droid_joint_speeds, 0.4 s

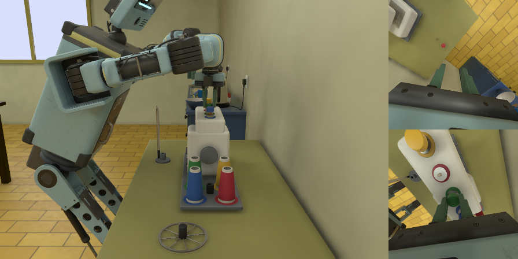R joints 130 18 -92 97 -77 90 4, 465 -31 283, 0 0 -100, 97 -26 0, 26. L joints 134 76 -83 116 -75 110 -111, 393 398 346, -1 1 -100, -44 90 1, 37. Torso joints 413. Base. Camera 395 -1240 517, 1 96 -27, 100 -1 0

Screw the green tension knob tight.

[0.00, 0.00, 0.00, 0.00, 0.00, -0.01, 0.09, 1.00, 0.00, 0.00, 0.00, 0.00, 0.00, 0.00, 0.00, 0.66, 0.000, 0.000, 0.000, 0.000]
